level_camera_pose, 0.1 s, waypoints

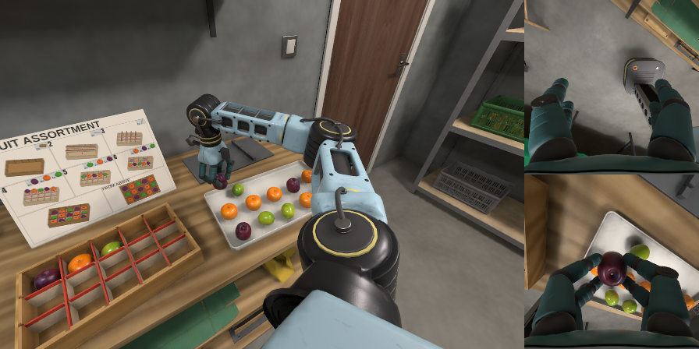R -134 431 535, 2 100 6, 48 -6 88, 26, tips 19 -19 131, 19 22 131, -19 21 131, -19 -19 131. L -416 259 -302, 0 100 0, 46 0 89, 112, tips 19 66 131, 19 -66 131, -19 -66 131, -19 66 131. Base. Head -62 38. Camera 556, 0 61 79, 100 0 0
R466608384502600506548494588026t500500500i500500500m500500500r500500500 L396565174500600500546500589112t500500500i500500500m500500500r500500500 B500500500 E500500

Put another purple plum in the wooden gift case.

R451608373502600505551495586011t500508498i500487496m500488496r500510497 E501500
